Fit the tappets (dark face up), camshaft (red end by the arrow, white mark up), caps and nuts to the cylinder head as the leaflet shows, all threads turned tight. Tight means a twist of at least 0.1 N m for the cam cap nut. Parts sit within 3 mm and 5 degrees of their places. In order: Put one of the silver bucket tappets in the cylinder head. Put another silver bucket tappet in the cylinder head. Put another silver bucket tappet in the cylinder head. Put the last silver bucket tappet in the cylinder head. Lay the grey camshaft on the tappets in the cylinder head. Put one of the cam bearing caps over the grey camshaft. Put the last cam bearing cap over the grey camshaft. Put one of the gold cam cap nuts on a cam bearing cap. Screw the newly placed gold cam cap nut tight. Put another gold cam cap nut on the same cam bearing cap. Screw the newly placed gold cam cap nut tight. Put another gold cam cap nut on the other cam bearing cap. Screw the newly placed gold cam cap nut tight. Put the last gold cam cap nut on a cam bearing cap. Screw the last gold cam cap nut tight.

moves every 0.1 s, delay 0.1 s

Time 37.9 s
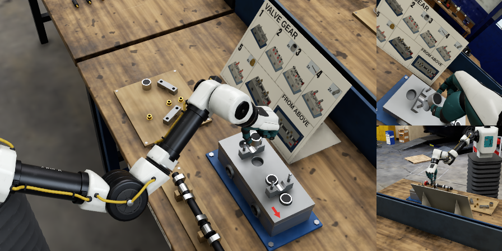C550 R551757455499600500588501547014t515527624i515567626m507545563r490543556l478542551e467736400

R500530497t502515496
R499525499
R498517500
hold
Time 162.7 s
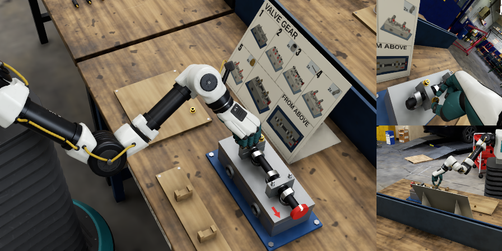C550 R543763458508600495589491455004t516532624i516559624m507543573r490540566l479539559e451751441

R500497500501479500500t500508498i500495499m500500497r500500497
R500497500500479500500t500506498i500498499m500500497r500500497l501500498
R500498500500479500500t500505499i500499500m500500497l500500498
R500498501501480500500t500502499i500501500m500500497r500500497l500500498
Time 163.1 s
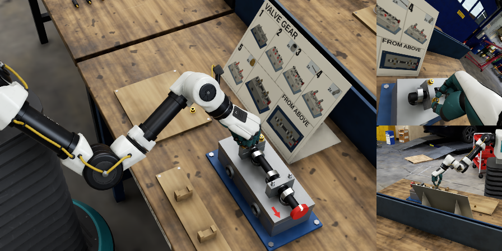C550 R543763459508600498598492484003t516533624i516557623m507544568r490540561l479540555e450750427

R500497501501480500500t500501500i500503501m500500497r500501498l500501498
R500498500500481500500t499501500i499503501m500500499l500501499
R500498500500484499500t499498501i499505502m499500504r500501503l500500503
R500498500501491499500i499504501r500500504
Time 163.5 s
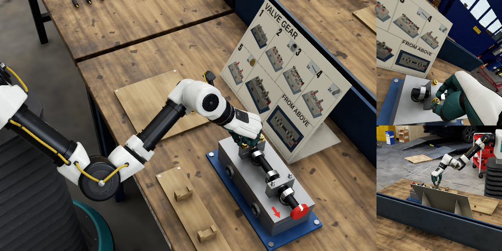C550 R543763459508600500599492509007t516531624i516561625m507544567r490541560l479540554e450747417

R500498500501496500500
Rt499500500m500500502r500500502l500500502
R499498501500500500500t499501500m500500502r500500502
Rm500500502r500500502l500500502
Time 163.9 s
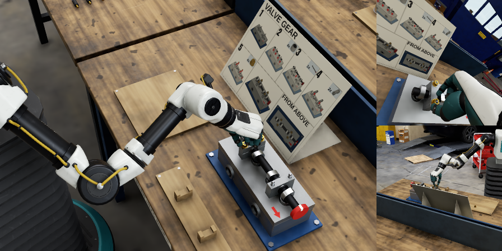C550 R543763459508600501599492512010t515529625i515564625m506543571r490541564l478540557e450746416

Rm500500502r500500502
Rt499500499i500501500m500500502
Rm500500502
Ri500501500l501499501
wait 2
Rt501500500
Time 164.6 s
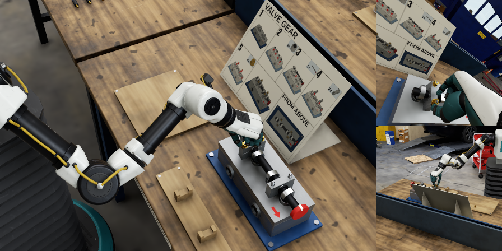C550 R543763459508600501599492512011t515528624i515565625m506543574r490541566l479539560e450746416

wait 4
R499498501
R500498502
hold
R499498501
hold
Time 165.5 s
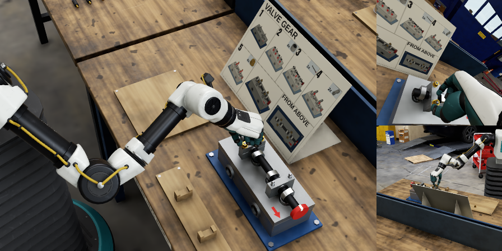C550 R544763459508600501599492512011t515528624i515565625m506543574r490541566l479539560e451746417

hold
R498499499t500502500i500498500
R497499498t501507498i501493498m500500499r500500499l500500499
R496499498500501500500t501513497i502487496m500500497r500500497l500500497
R496498498t501514496i502487496l501500497
R497498499t500511497i501492498m500500497r500500497
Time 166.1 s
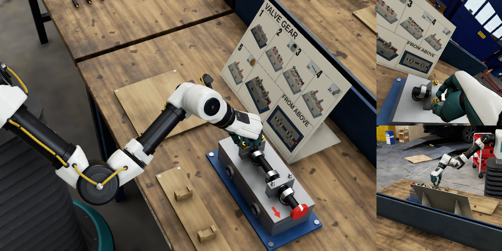C550 R543763459508600501599492512004t516532623i516558624m506543573r490541565l479539559e450746415

R498498499t500507498i501495498m500500497r500500497l501501497
Rt499504499i500496499m500500497
Rt499502500i500498500m500500497r500500497
Rt499501500i500499500m500500497r500500497l500500498
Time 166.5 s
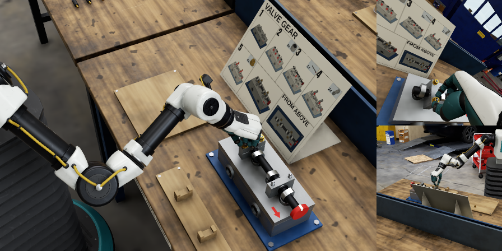C550 R543763458508600501599492511002t516534623i517558624m506543569r491540561l479540555e450746414

Rt499508498i501492497r499501498l499501499
Rt501518493i503482492m500501498
Rt501524490i504476489m500501498r499501499l500501499
Rm500501498r500501498
R499498500500504499500t501524490i504476489m500501498l500501498
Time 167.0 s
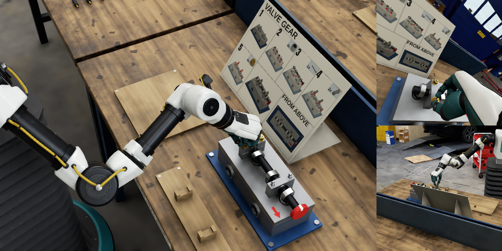C550 R543763458508600501599492511001t517535623i517557624m506544565r490541558l478541553e450746414

R499498501500512499500r500501498
R499498501500518500500i504476488m500500499r500501499
R499498501499520500500m500500499r500501499
R499498500499520500500
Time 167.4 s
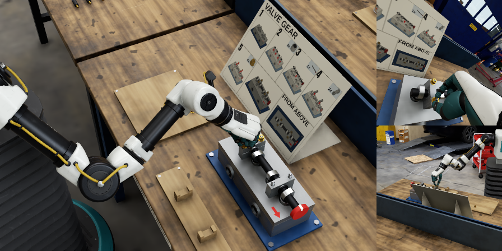C550 R543763458509600500599491492001t515535623i516557624m506545563r490543556l478542551e450749423

R499498500499520500500
R498498500500519500500
R498498500500519500500t506525489
R498498499500518500500
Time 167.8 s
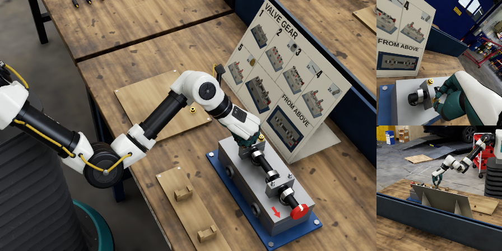C550 R543763459508600498594492467001t512535623i516556624m506545563r490543556l478542551e450752434

R498498499499518500500
R498498499499517500500
R498498499499517500500t510525489i504478489
R498498499500516500500
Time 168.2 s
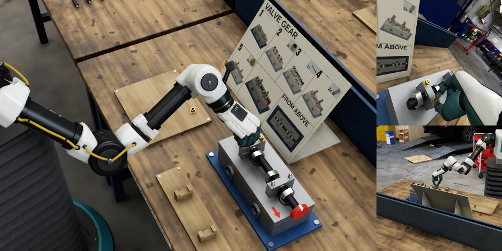C550 R543764459507600495584492446000t510535623i517556623m506545563r490543556l478542551e452751443

R498498499500515499500
R498498499500514499500
R498498499499513500500t513525490
R498498499499510500500
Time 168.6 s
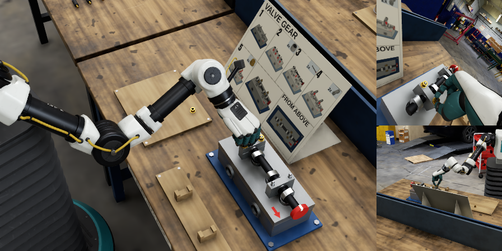C550 R543764458507600494573491432000t509536622i518555623m506545563r490543556l478542551e453749449

Rt515525489
R497498499500502500500
Rt517526489i502479490
hold
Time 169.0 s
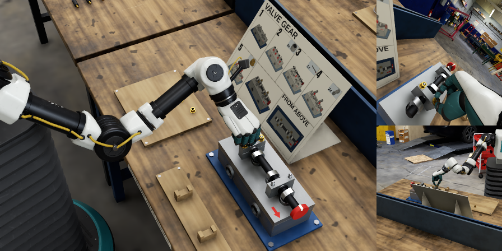C550 R543764458506600494569491429000t509536623i518555623m506545563r490543556l478542551e453749450

Rt518525489i502480490
R498498499500502500500t518523490i502482491
R498498499500504500500t518522491i501483492
R497498499500505500500t517521491i502485493
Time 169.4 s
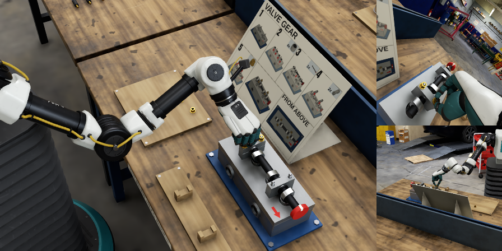C550 R543763459506600494568491427000t518536623i516555623m506545563r490543556l478542551e454748451

R496498498500505501500t508518493i503486494
R495499500500504501500t492503500i502486495
R495499501500502500500t491500501i502489496
Rt490497502i501493498
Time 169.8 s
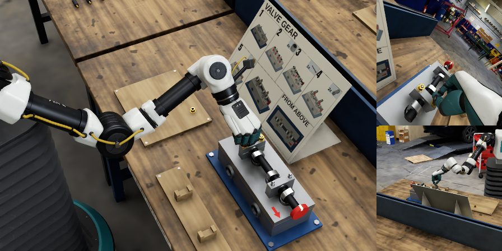C550 R543762458506600493564491423000t526550618i517551623m506545563r490543556l478542551e454747453

Rt491500501i501492497m500500501r500500501
Rt490487506i499508503m500499504r500499503l501499503
R500499500500500500500t490491505m500498511r500497510l501497509
Rt490492505r500498509
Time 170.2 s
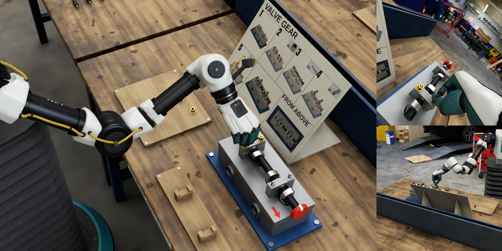C550 R543762458507600493564490423000t525548620i517553624m507544565r490542558l478541553e454747453

Rt492494504
Rt495496503l500500501
Rt496496501i501494499
R498498500500500500500t497505497i502485495m500500498r500500498l500500498
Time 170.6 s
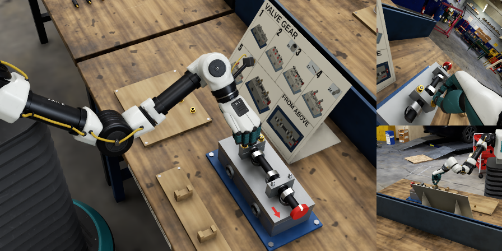C550 R543761458507599493563490423000t520547623i516559626m506543574r490540566l479539560e455747453

Rt498512494i504478492m500500497r500500497l501500497
Rt498515493i504478490m500500497r500500497
Ri501480491m500500497r500500497l501501497
Rt498514493i498482491m500500497l500500498
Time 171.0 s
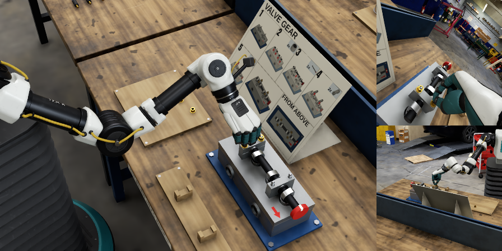C550 R543761458507599493563490423000t519547622i518555625m507543570r490540563l479539557e455747453

Rt498506496i501488495m500500499r500500499l500500499
Rt497491500i499502499m500500503r500500502l500500502
Rt497480501i499512501m500499504l500500503
Rt497481502i498513502m500500505
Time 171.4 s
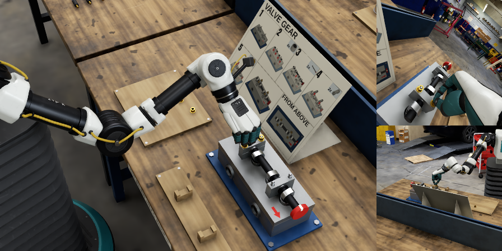C550 R543761458507599493563490423000t518543621i517556625m507543571r490540563l479539557e455747453

Rt498485502m500500502r500500502l500500502
Rt499495501m500501501r500500502
Rr500500502
Rt500501500
hold
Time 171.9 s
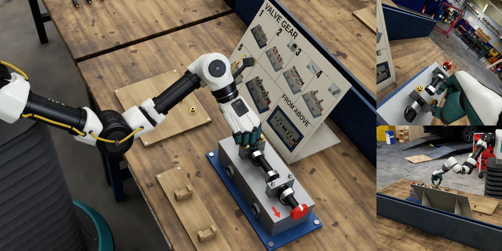C550 R543761458507599493563490423014t515527624i515568627m507543574r490540566l479539559e455747453

Rt500501500
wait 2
R497492501500498500500
R495487503500496501500t500499501i499502500
R490485510500490501500
R486488517500485501500
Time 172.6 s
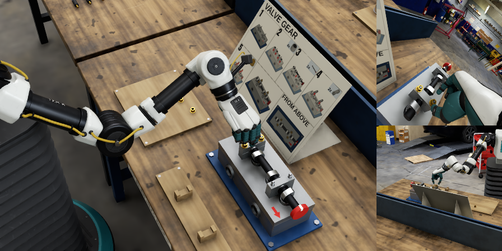C550 R542758459507600493568490427015t515526625i515569627m507544574r490540566l479539559e455747453

R483493522500481501500
R483496524500479501500
R483498525500479501500
R483498525500479501500
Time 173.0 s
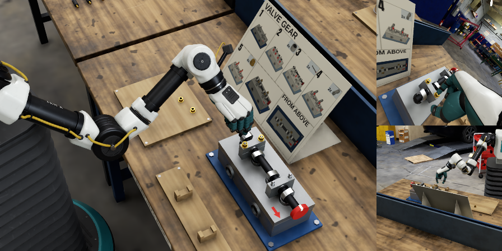C550 R536757468507600495584491447016t515526625i515570627m507544574r490540566l479539559e450752452

R483498525500479501500
R483499524500478502500
R483500524500478501500
R484501523500479501500
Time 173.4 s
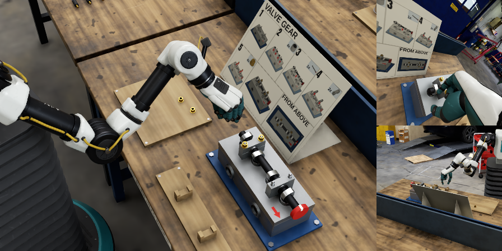C550 R530757478507600496596493473016t515526625i515570627m507544574r490540566l479539559e446756453

R483503524500479501500
R484504523500479501500
R484505523500479501500
R484506523500479502500
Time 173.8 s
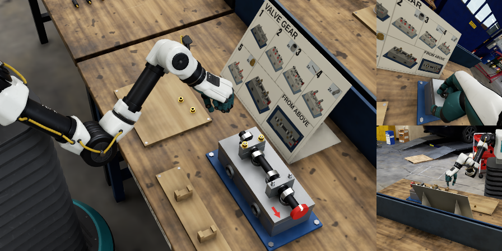C550 R524759487506600497600494501016t515526625i515570627m507544574r490540566l479539559e442759453

R484508523500479502500
R485509522500479501500
R485510522500479501500
R484511521500479501500
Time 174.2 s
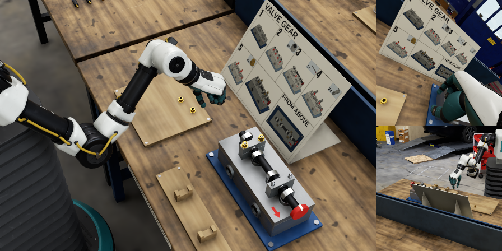C550 R519763495505600498596496529016t515526625i515570627m507544574r490540566l479539559e438761454

R484513521500478501500
R485513521501478501500
R485514522501479502500
R485514522500479502500
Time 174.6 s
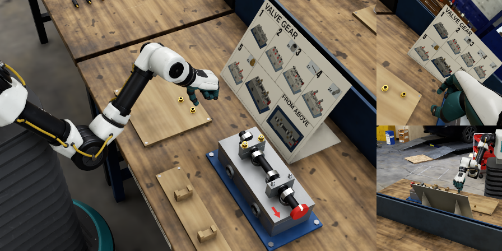C550 R513769503503600500584497554016t515526625i515570627m507544574r490540566l479539559e436763453

R485514522500479501500
R485514521500479501500
R485514521500479501500
R485515521500479501500
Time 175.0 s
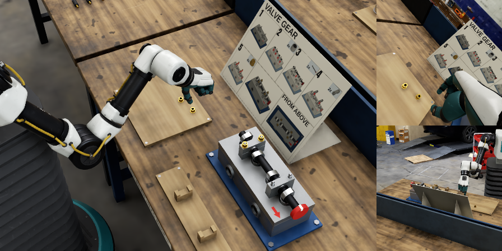C550 R508775511501600500565499576016t515526625i515570627m507544574r490540566l479539559e434764456

R485514522500479501500
R485515522500479501500
R483517525500481501500
R482520527500483501500
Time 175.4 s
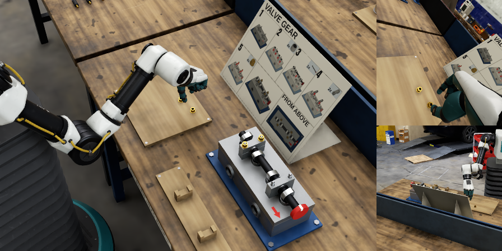C550 R503781520500600500543500590016t515526625i515570627m507544574r490540566l479539559e432764460

R483519524500489501500
R487514518
R492507509501499500500
R496502503
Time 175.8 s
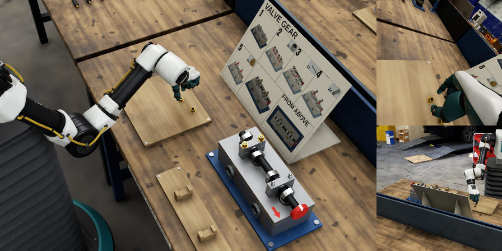C550 R498788528499600500533500594016t515526625i515570627m507544574r490540566l479539559e428764465

hold
hold
R500505501500498500500
R501512501499497499500
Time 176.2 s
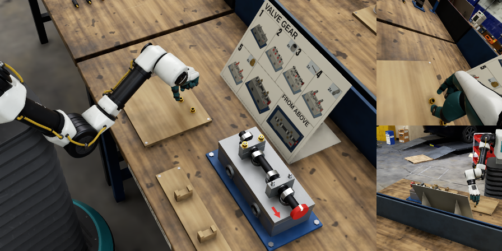C550 R498788528499600500533500595016t515526625i515570627m507544574r490540566l479539559e428765465

R501516501
R500514500500499500500
R499508500
hold
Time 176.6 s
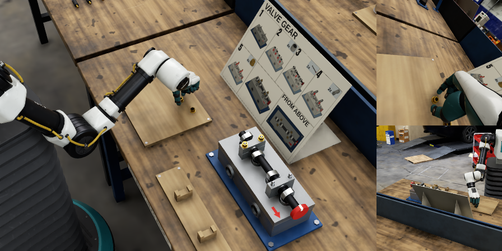C550 R498794528499600500531501595016t515526625i515570627m507544574r490540566l479539559e428765465

R499499500
Rt500506500i501491500
hold
Rt500506500i501490500
Rt500506499i501490499
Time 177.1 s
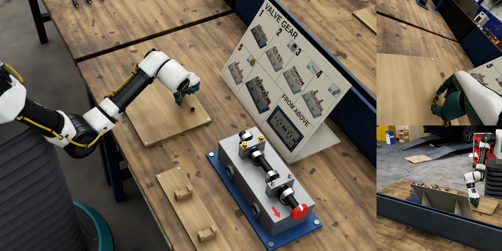C550 R499794528499600500530500595009t515530625i515565627m507544574r490540566l479539559e428765464

Rt500505500i501491499
Rt500505500i501492499
Rt501504499i502492498
Rt501509496i502489496m500500498r500500498l500500498
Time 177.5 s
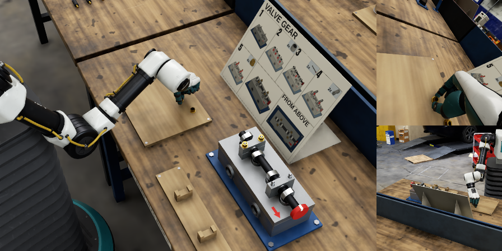C550 R499794528499600500531500595002t515533625i516558627m507544574r490540566l479539559e428765464

Rt502513495i503485495m500500497r500500497
Ri502486495m500500497l501500497
Rm500500497r500500497
Rt502511497i501486495m500500497r500500497l501501498
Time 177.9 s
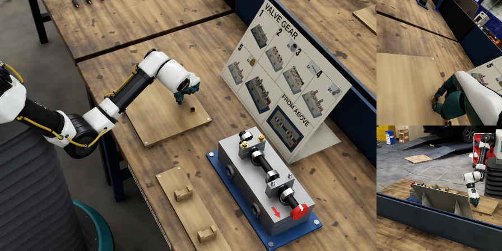C550 R499794528499600500531500595001t515534624i517556627m507544571r490540563l479539557e428765464

Rm500500497l500500498
Rm500500497r500500497l500500498
R499495500t501506498i501493498m500500499r500500499l500500499
R499490500t500501500i501500500m500500502r500500501l500500501
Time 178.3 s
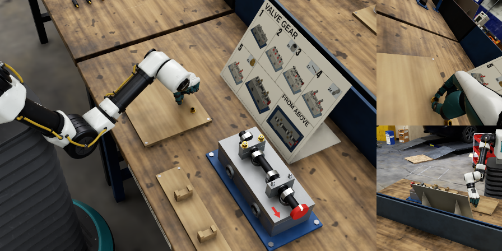C550 R498794528499600500530500595002t515533624i516556626m507544568r490540560l479540554e428765464

R499483500t500498500i500502500
R499479500t500496500i500504500
R498479501t500490500i499513499m500500502r500500502l500500502
R498481501i498512499m500500503
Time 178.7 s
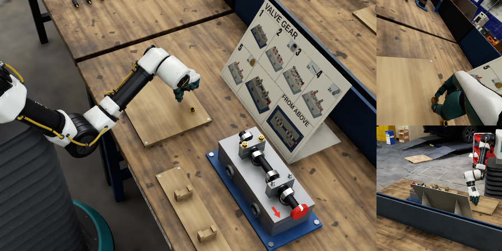C550 R498789528499600500531500595007t515530625i517559627m507544570r490540561l479540555e429764465

R499486500t500497500i499507499r500500503
R499492500t500502500m500500502l500500502
Ri500498500m500500502r500500502
Rr500500502
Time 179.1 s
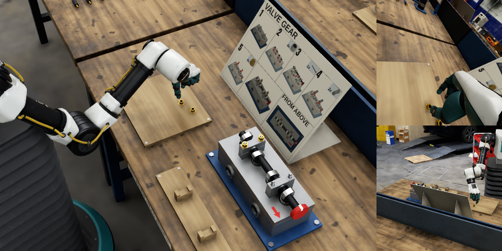C550 R499785528499600500531500595017t515525625i516569626m507544572r491540564l478540557e430763466

Rl500500501
R499499499500499499500
R499505496500497499500
R500511493500495499500
R500516492500495500500
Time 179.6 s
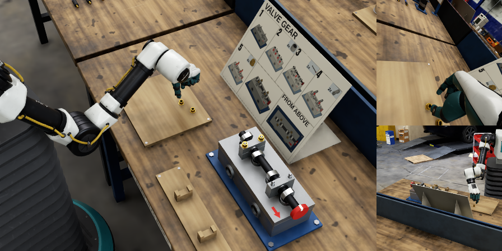C550 R498786527500600500528500596014t515526625i515567626m507544574r491540566l478540559e430764464

R500516494500497500500
R499515497
R498513499
R498507500
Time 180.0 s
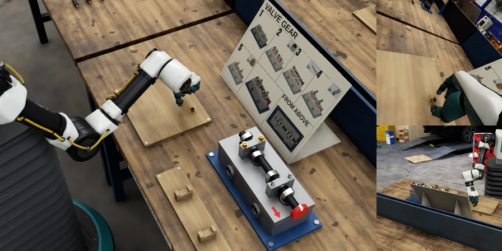C550 R499793525500600500525500597014t515526625i515567626m507544574r490540566l478540559e430765462

R498503500
hold
Rt500506500i500494500
hold
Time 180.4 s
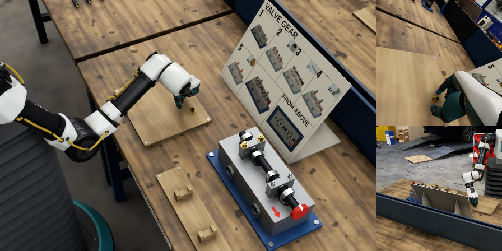C550 R499794525500600500525500597013t515527625i515567626m507544574r490540566l478540559e430765461

Rt500506500i500493500
Rt500505500i501493500
Rt500505500i501493500
Rt500505500i501493500
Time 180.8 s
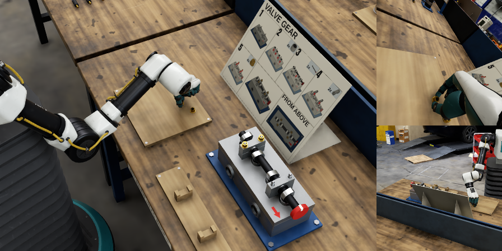C550 R499794525500600500525500597003t515534625i516559627m507544574r490540566l478540559e430765461

Rt500504498i500495498
Rt501508497i501491496m500500498r500501498l501500499
R499499500t501512495i502487494m500500497r500500497l501500497
Rt501513496m500500497
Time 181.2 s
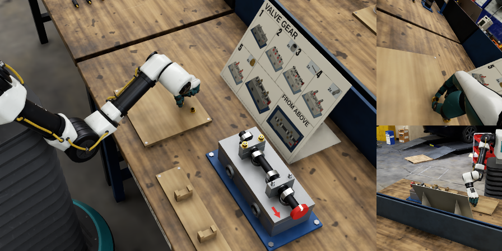C550 R499794525500600500525500597002t515534624i516557626m507544572r491540564l479540558e430765461

Rm500500497r500500497
Ri502489496m500500497r500500497l500500498
Rm500500497l500500498
Rm500500497r499500497l500501498
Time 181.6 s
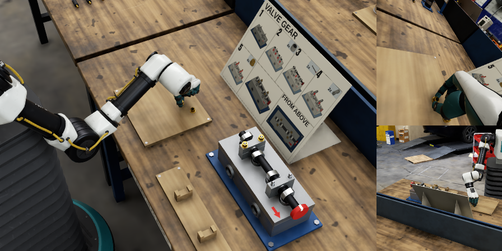C550 R499794525500600500525500597001t515534624i516557625m507544569r491540561l479540555e430765461

hold
Rm500500497r500501497l500501498
R499494500
R499486500t502512496m500500497r500501498l500501498
R499473500
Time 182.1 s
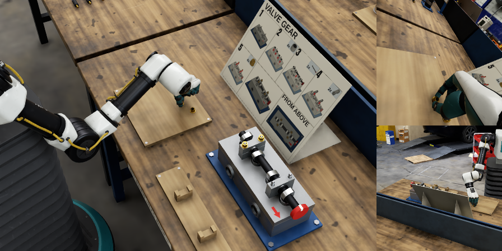C550 R499794525500600500525500597001t515534624i516557626m507544565r490541558l478541553e430765461

R498462500
R498455501m500501499r500501499l500500499
R498451500
R499450500
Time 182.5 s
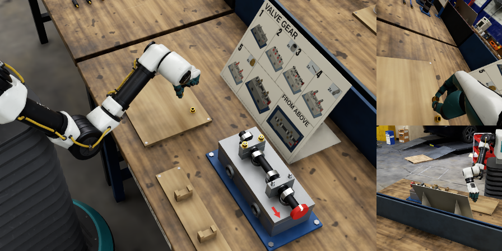C550 R499780525500600500525500597002t515535624i516558626m507545563r490542557l478542551e434762464

R499451500r499502499
R499452500
R498452501
R498457501
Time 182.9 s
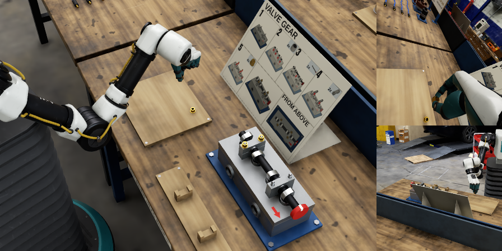C550 R499762525500600500525500597002t515535624i516558626m507545563r490543556l478542551e440756468

R498468500
R499480500
R499489500
hold
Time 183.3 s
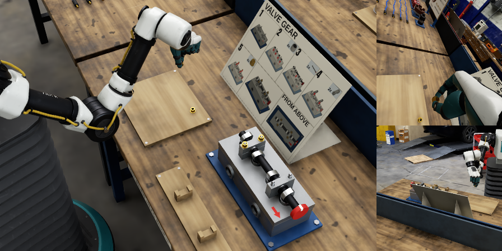C550 R499751525500600500525500597002t515535624i516558626m507545563r489543556l478542551e443753470

hold
hold
B500497500
B499489498
